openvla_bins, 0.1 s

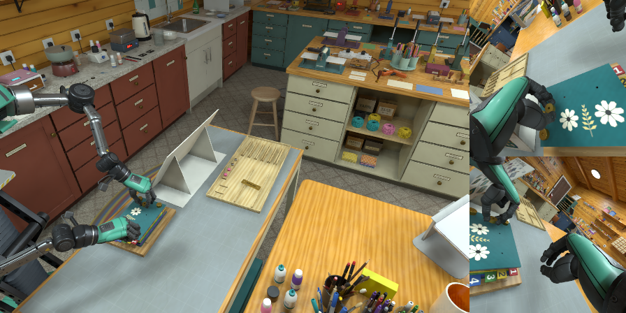R -346 270 1022, 35 59 73, 76 -63 15, 3, tips 15 38 124, 23 56 126, 6 56 126, -10 40 66, -21 39 60. L -358 187 1201, 0 78 62, -100 -4 6, 12, tips 15 -32 124, 24 -57 126, 6 -60 125, -10 -43 56, -22 -42 51. Base. Camera 977, 1 -79 -61

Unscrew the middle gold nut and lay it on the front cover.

128 128 128 128 128 128 9 128 128 128 128 128 128 128 128 128 128 128 128 128 128 128 127 129 127 128 140 136 0 128 128 128 128 128 128 128 128 128 128 128 128 128 128 128 128 128 128
